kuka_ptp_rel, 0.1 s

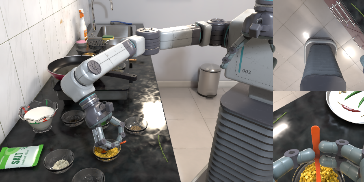R joints 99 31 -88 49 129 -84 5, 735 -213 75, -12 65 -75, 98 18 1, 5, tips 0 -13 130, 12 8 131, -12 8 131. L joints 155 23 -111 101 139 -87 157, 498 52 332, 0 0 -100, 0 -100 0, 126, tips 0 75 145, 12 -74 147, -12 -74 147. Torso joints 200. Camera 1106 217 563, -64 -61 -46, -69 72 1

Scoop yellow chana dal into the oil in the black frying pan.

R: PTP_REL {A1 0.57, A2 0.12, A3 -1.07, A4 1.92, A5 -1.66, A6 0.99, A7 1.45}
R: GRIP(0.5)
